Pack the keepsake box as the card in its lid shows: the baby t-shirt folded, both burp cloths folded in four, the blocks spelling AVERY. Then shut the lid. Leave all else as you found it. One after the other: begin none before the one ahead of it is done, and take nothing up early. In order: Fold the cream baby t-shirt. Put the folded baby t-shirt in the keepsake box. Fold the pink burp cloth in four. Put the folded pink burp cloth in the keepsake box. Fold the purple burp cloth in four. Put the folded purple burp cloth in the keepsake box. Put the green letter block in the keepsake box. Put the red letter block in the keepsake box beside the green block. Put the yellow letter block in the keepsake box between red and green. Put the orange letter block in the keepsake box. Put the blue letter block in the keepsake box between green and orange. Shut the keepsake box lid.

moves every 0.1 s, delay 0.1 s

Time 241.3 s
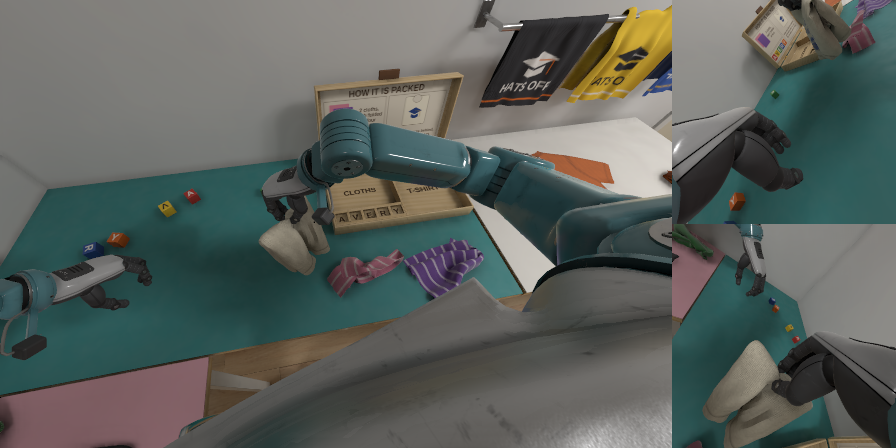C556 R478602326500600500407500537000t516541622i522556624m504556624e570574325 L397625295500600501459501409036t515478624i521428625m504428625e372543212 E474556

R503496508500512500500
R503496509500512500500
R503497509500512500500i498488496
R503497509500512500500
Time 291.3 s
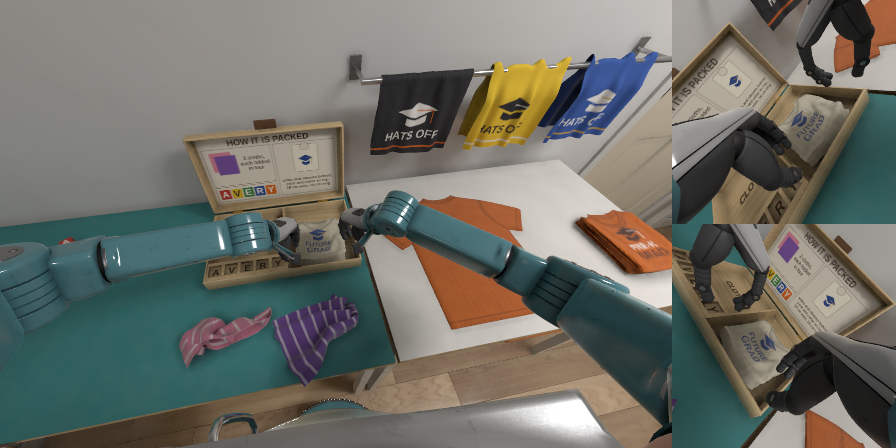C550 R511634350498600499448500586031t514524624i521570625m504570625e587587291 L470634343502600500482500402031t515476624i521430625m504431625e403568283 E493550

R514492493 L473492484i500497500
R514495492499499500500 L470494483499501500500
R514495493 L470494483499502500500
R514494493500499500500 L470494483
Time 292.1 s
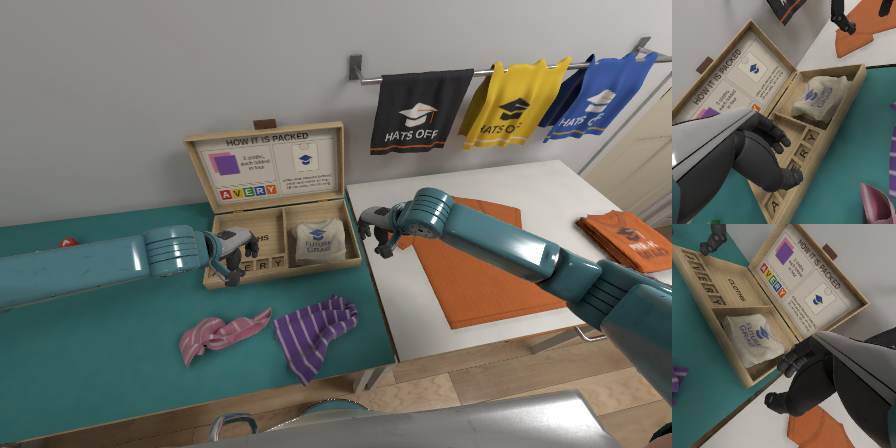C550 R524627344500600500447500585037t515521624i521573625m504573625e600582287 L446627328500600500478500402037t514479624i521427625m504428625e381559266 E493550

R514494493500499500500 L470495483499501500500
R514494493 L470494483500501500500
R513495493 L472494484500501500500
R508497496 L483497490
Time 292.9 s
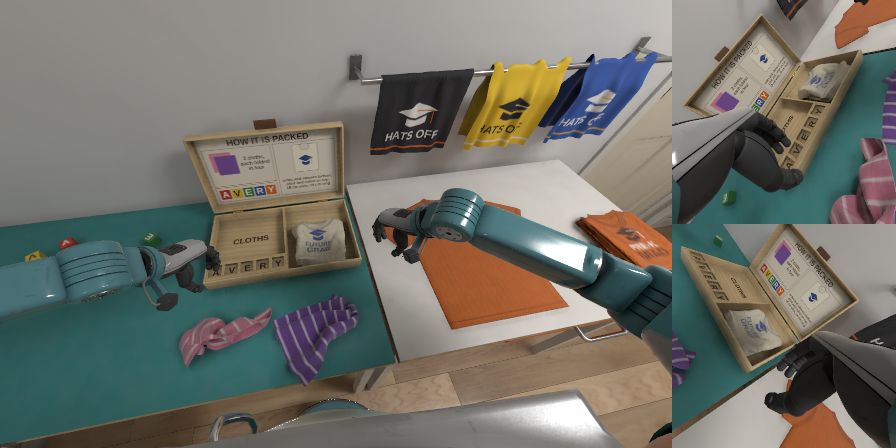C550 R532624340500600500446500584037t515521624i521573625m504573625e608579282 L429624318500600500476500403037t514479624i521427625m504428625e371552249 E493550

L517504522502507503500
L522505528502508503500e515506531
L521505527502508503500e516504530
L521504526503508503500e517504528
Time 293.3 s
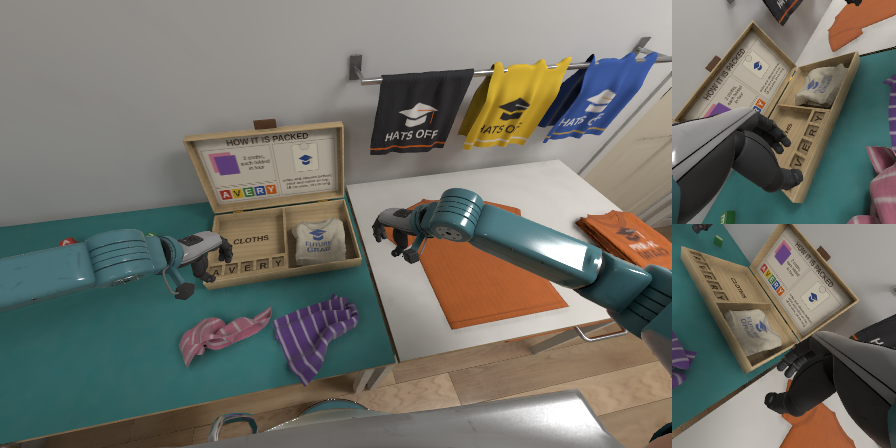C550 R532624340500600500446500584037t515521624i521573625m504573625e608579283 L435626326497600502468501405037t514479624i521427625m504428625e375554257 E493550

L521504526503508504500
L521505527503508504500
L521505527503508503500
L520505526503508503500
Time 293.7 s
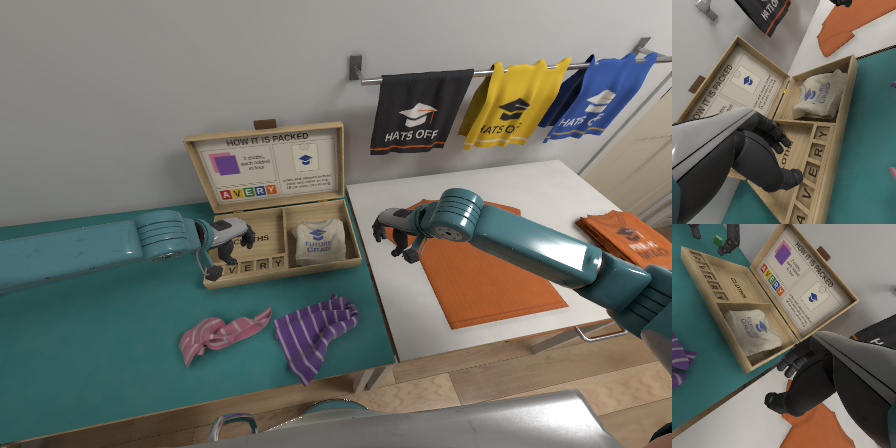C550 R532624340500600500446500584037t515521624i521573625m504573625e608579283 L444628338492599506457502410037t514479624i521427625m504428625e383556270 E493550

L520505526502507503500
L520505525502507503500
R500500500 L519505524503508503500
L517505522504507503500
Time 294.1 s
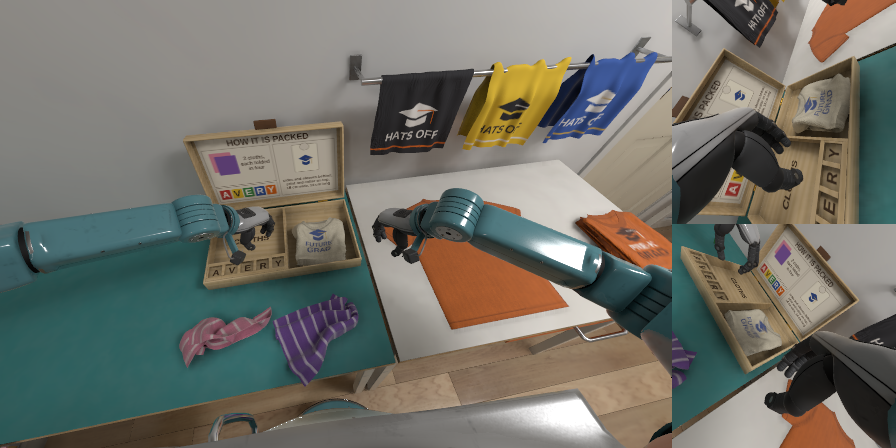C550 R532624340500600500446500584037t515521624i521573625m504573625e608579283 L452630349488599510447503415037t514479624i521427625m504428625e392557280 E493550

L514506520504506503500
L513508517504505503500
L512508516505505503500
L511508515505505503500
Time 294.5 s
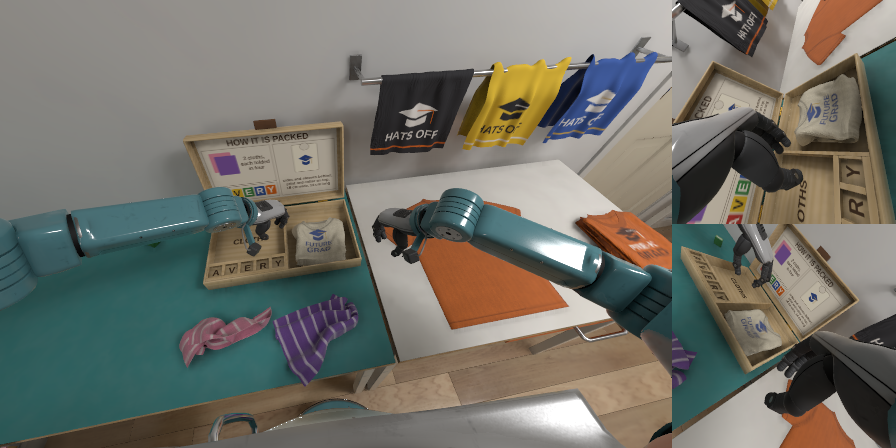C550 R532624340500600500446500584037t515521624i521573625m504573625e608579283 L459633358485597517439504421037t514479624i521427625m504428625e401559286 E493550

L511508515505506503500e518502510
L512508516504506503500e519502510
L512507516504505503500e520504509
L512508516504505503500
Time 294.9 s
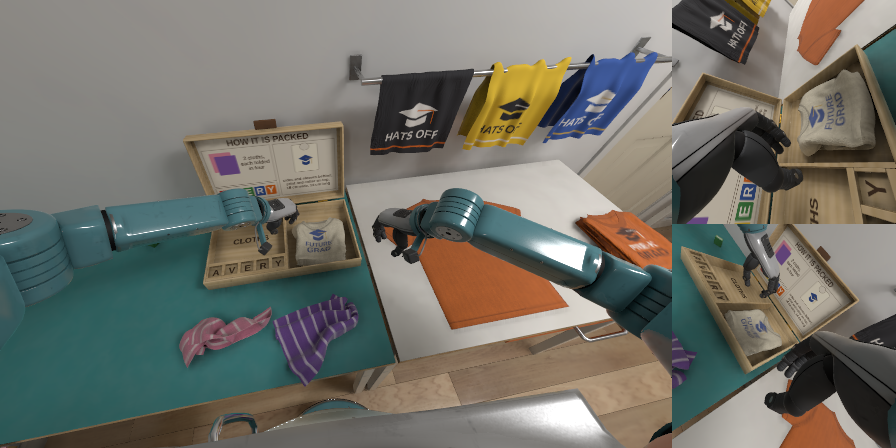C550 R532624340500600500446500584037t515521624i521573625m504573625e608579283 L463636365482595525432506427037t514479624i521427625m504428625e409561290 E493550

L512507516505505503500
L511508514505505503500
L509509512504505503500
L507509509
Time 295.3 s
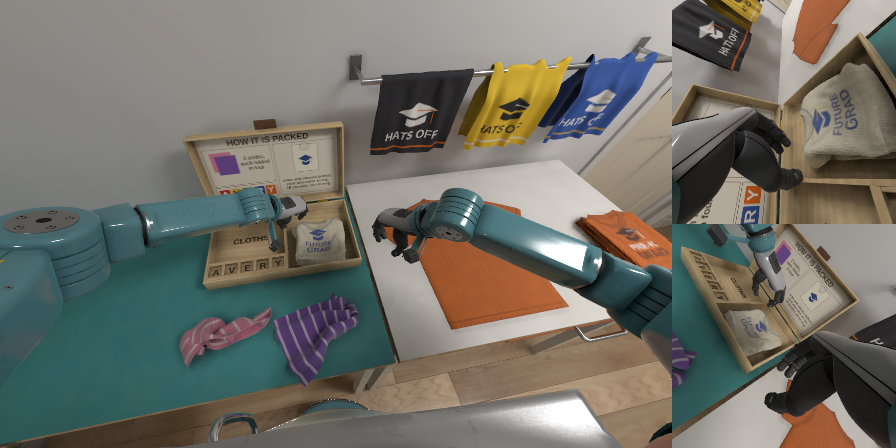C550 R532624340500600500446500584037t515521624i521573625m504573625e608579283 L468639372480593532427508432037t514479624i521427625m504428625e418563293 E493550

L505509506
L503510504
L501510503
L501510502
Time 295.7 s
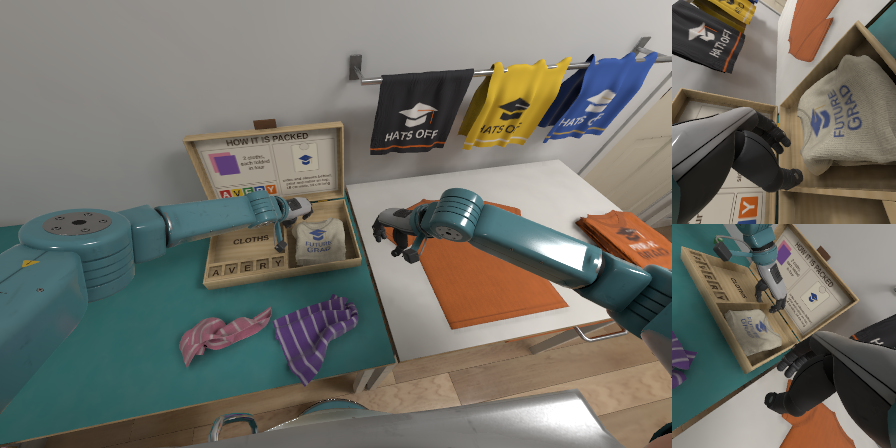C550 R532624340500600500446500584037t515521624i521573625m504573625e608579283 L471643375480592534425508434037t514479624i521427625m504428625e424565294 E493550

L501510501
L501506501
hold
hold
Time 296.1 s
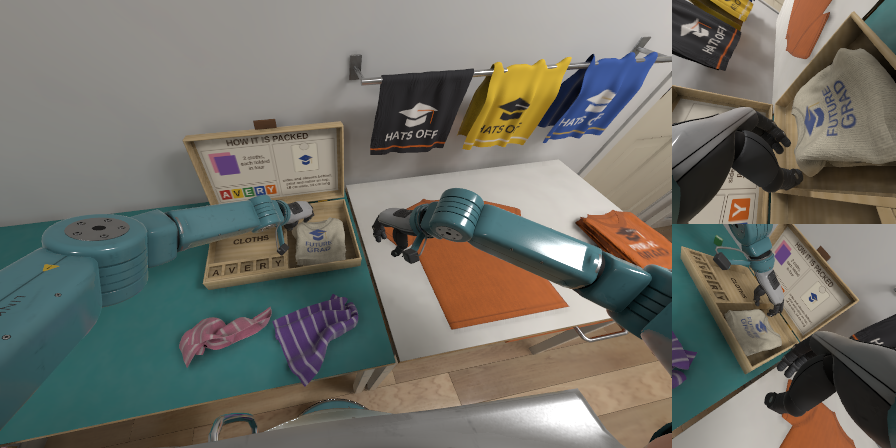C550 R532624340500600500446500584037t515521624i521573625m504573625e608579283 L471647376479592534425508434037t514479624i521427625m504428625e427567294 E493550

hold
L499505500501504500500
L499510499502507500500
L499514498501508500500
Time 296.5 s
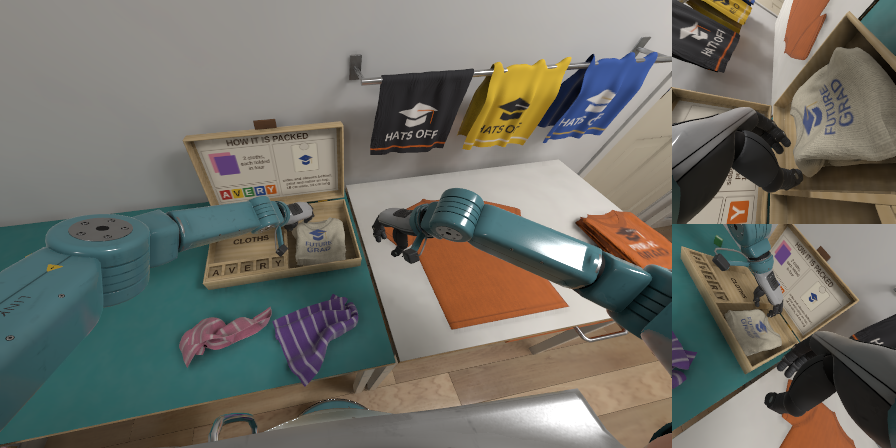C550 R532624340500600500446500584037t515521624i521573625m504573625e608579283 L471648376481591536423508437037t514479624i521427625m504428625e428567294 E493550

L498511501501507500500e517490506
L497502504502504500500e512490506
L498499503
hold
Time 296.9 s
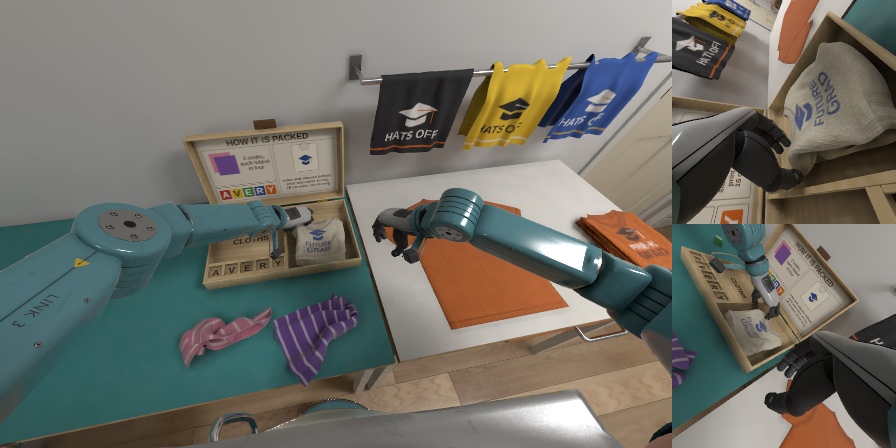C550 R532624340500600500446500584037t515521624i521573625m504573625e608579283 L470651377484590539418509444037t514479624i521427625m504428625e432565295 E493550

hold
hold
L500503499
L500505499
L500506500
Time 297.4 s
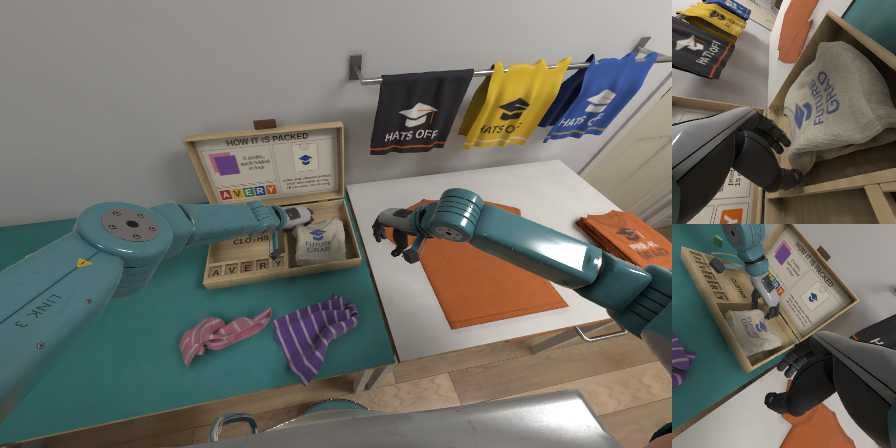C550 R532624340500600500446500584037t515521624i521573625m504573625e608579283 L470652377484591539418510444037t514479624i521427625m504428625e433565295 E493550

L500506501
L500506501
L499506500e507505499
L499506500t501501500
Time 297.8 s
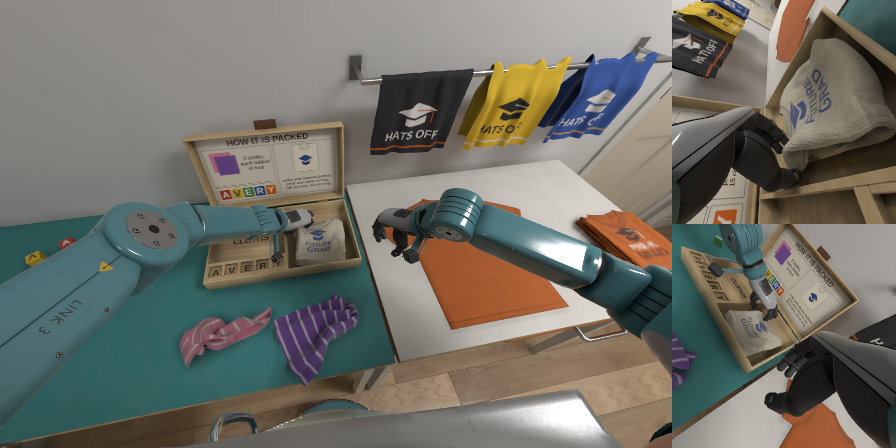C550 R532624340500600500446500584037t515521624i521573625m504573625e608579283 L470655377484591539418510444037t515479624i521427625m504428625e438565296 E493550

L499506500
R500500500 L500499500
Lt500502500
hold
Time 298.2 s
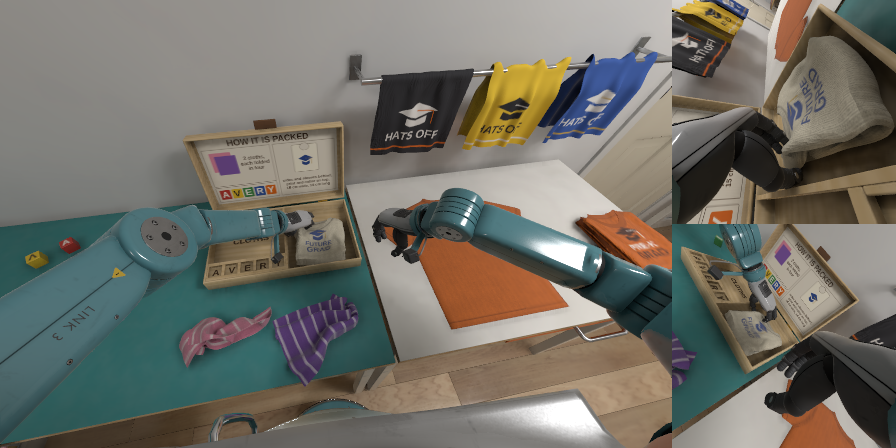C550 R532624340500600500446500584037t515521624i521573625m504573625e608579283 L470655377484591539418509444036t516478624i521427625m504428625e439567295 E493550

Lt499502501
Lt499503501
hold
Lt499499500i500502500m500501500
L500501501t500494499i500503500m501502500
L501501501t500489498i500506499m501503499
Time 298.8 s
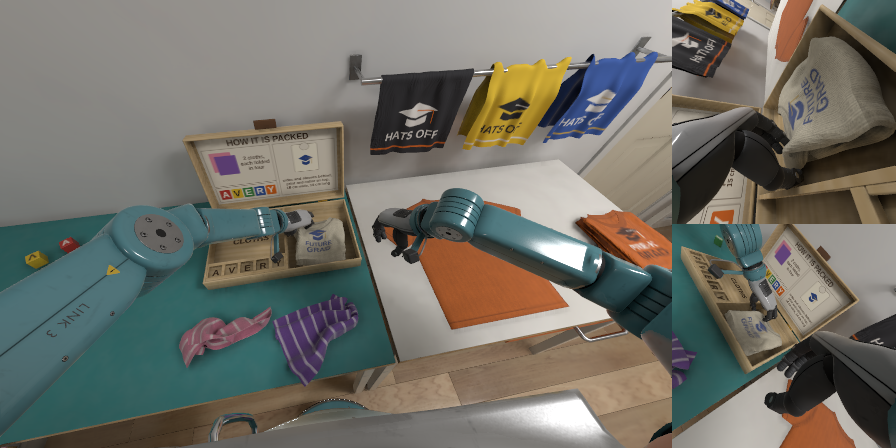C550 R532624340500600500446500584037t515521624i521573625m504573625e608579283 L470655377484591539418509444036t515479625i521428625m504428625e439566295 E493550

L503501501m500503499
L502502501t500492498i500504499m500503499
L502502502t500495499i500503500m500503500
L502502502t500496499i500503500
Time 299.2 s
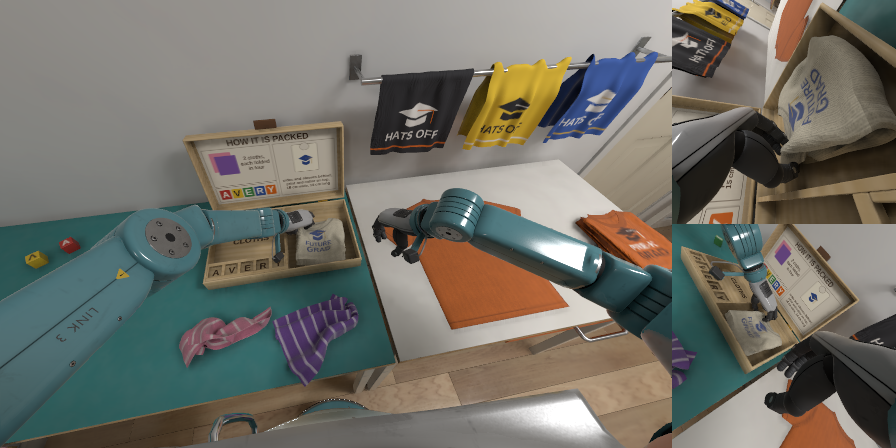C550 R532624340500600500446500584037t515521624i521573625m504573625e608579283 L471656377484591539418510444022t515469623i521432624m504431624e441567295 E493550

L503501502t500497500i500503500m500502500
L502501502t501495499i500504499m500503500
Lt501493498i500505499m500504499
L500501500500500500500t501491497i500506498m500504499
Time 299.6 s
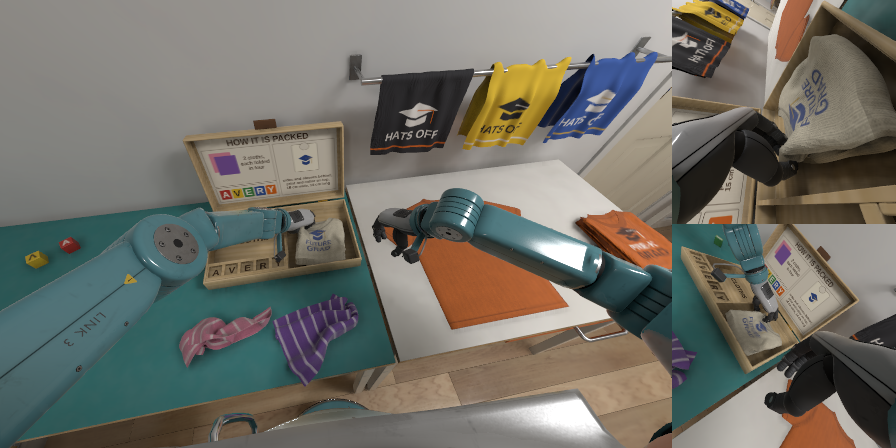C550 R532624340500600500446500584037t515521624i521573625m504573625e608579283 L472656378484591539418510444014t516465622i521437624m504434624e443569294 E493550

L500501500t501491497i500507498m500504499
Lt501491497i500507498m500504499
Li500507499
Lt501493498
Lm500502500
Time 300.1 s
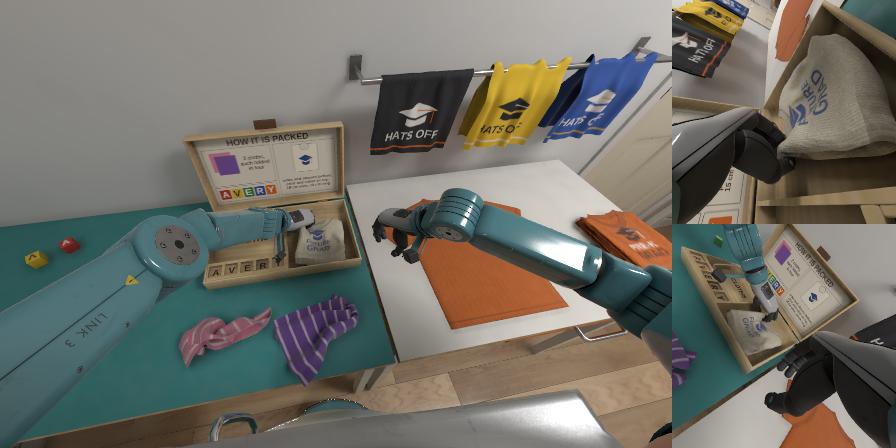C550 R532624340500600500446500584037t515521624i521573625m504573625e608579283 L472656378484591539418510444005t516459621i521439624m504439623e443569294 E493550

Lt500498500i500504499m500500501
L500500499t499508502i500498500m500497501
L499499499t499514503i500494501m500494501
L499498499t499513503m500496501
L500496500t500512502i500492502m500495501
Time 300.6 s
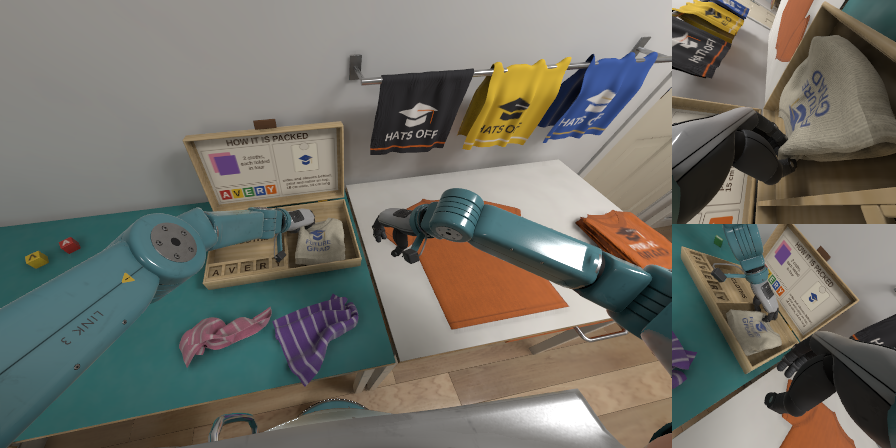C550 R532624340500600500446500584037t515521624i521573625m504573625e608579283 L472656378484591539418510444013t515465622i521438624m504437624e442569294 E493550

L500495500t500506501i500493501
L499495500t500503500
L499494500i500499500m500498500
L500491499t500501500m500498500
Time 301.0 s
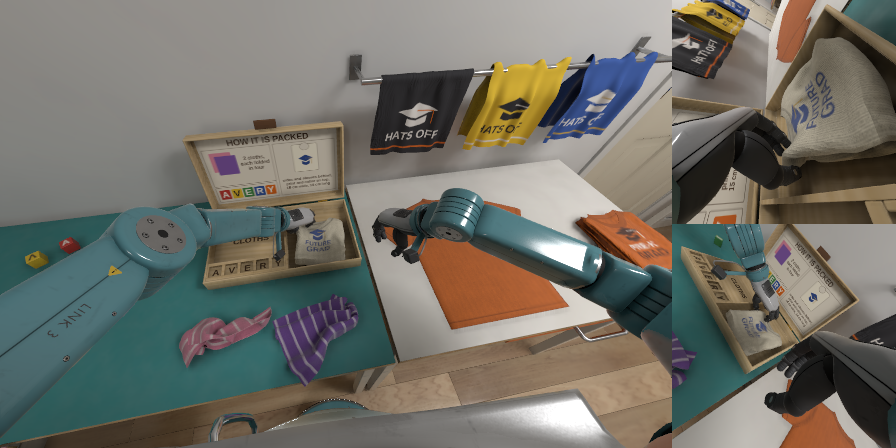C550 R532624340500600500446500584037t515521624i521573625m504573625e608579283 L472654378484591539418510444030t515475624i521430626m504432625e439567295 E493550

L499488499
L499486500
L499486500
L500486500
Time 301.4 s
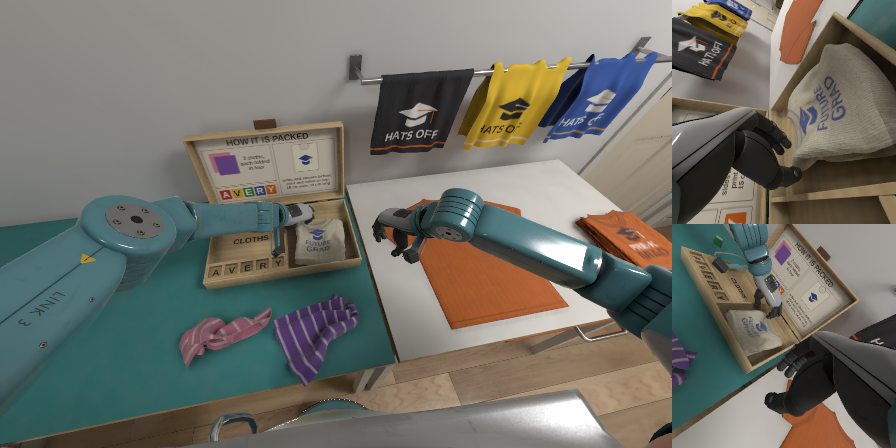C550 R532624340500600500446500584037t515521624i521573625m504573625e608579283 L472649378484591539418510444031t515476624i521430626m504430625e434562297 E493550

L499487498t500503500i500498500m500498500
L494487492497496498500e480486501
L489488484495492496500e472485499
L487487482495491496500e470486496
